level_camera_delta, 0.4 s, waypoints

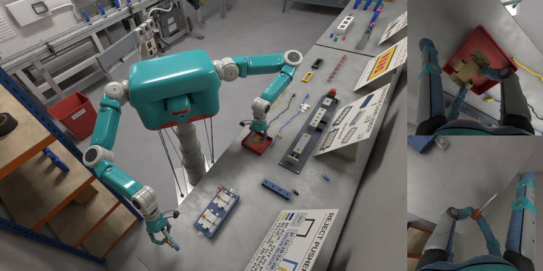R -253 898 227, 19 88 -44, -64 -23 -73, 9, tips 0 -11 123, 90 0 114, 0 11 123, -88 0 115. L 201 915 740, 1 100 -4, -73 3 68, 36, tips 0 25 123, 87 0 116, 0 -25 123, -86 0 116. Camera 995, -8 76 64, 99 11 0

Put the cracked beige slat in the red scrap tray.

R500500500500500500491t500504498i500500500m500495498r497500497 L502502511503500502485t500497499i504500496m500505499r500500500
